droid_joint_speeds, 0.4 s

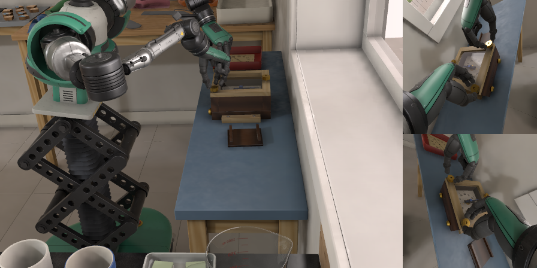R joints 102 58 -88 124 79 -59 26, 454 -79 973, 0 0 -100, 71 70 0, 22, tips 16 27 124, 24 62 126, 6 66 125, -10 43 56, -22 41 51. L joints 124 55 -112 124 86 -48 26, 456 79 973, 1 0 -100, -70 71 0, 23, tips 14 -25 125, 24 -63 126, 6 -62 125, -10 -43 56, -22 -41 51. Torso joints 221. Base. Camera 570 -1500 1552, -10 88 -47, 99 8 -7

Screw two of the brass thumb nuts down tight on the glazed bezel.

[0.08, -0.02, 0.10, -0.04, 0.15, -0.11, -0.04, 0.62, 0.000, -0.009, 0.000, 0.000, 0.019, 0.000, 0.000, 0.009, 0.000, 0.001, -0.004, 0.022, 0.001, -0.006, 0.013, 0.07, 0.01, 0.11, -0.03, 0.16, -0.11, -0.07, 0.62, 0.002, 0.005, 0.000, 0.000, -0.015, 0.000, 0.000, -0.017, 0.000, 0.001, 0.005, 0.015, -0.002, 0.003, 0.011, 0.000, 0.000, 0.000, 0.000]
